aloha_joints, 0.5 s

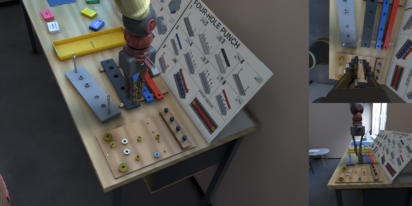R joints -15 41 34 79 0 26 -80, 613 161 125, 1 0 -100, 100 10 1, 13. Torso joints 404. Camera 264 -408 869, 39 52 -76, 85 -51 9
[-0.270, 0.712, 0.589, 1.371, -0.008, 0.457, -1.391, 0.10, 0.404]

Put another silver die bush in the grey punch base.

[-0.459, 0.686, 0.605, 1.402, 0.001, 0.438, -1.212, 0.06, 0.404]
